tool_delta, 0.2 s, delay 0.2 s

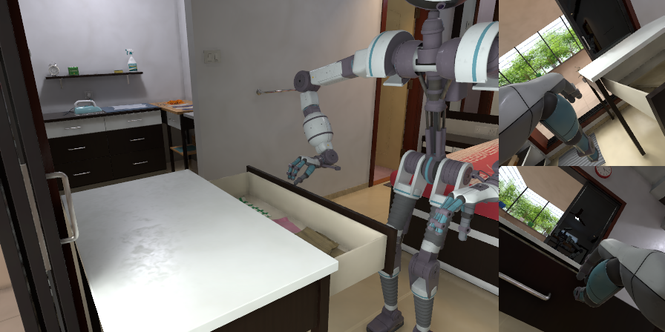R 200 572 1577, -64 63 -44, -52 -78 -35, 17, tips 22 38 153, 29 76 155, 6 76 154. L 560 497 893, -39 91 -16, 83 42 35, 115, tips 21 10 153, 30 -126 155, 6 -126 155. Base. Camera 1394, -1 30 95, 100 3 0

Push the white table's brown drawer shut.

R496468529492499500491t500504500i500495500m500495500 L500500500500500500499t500500500i500500500m500500500 B500500500
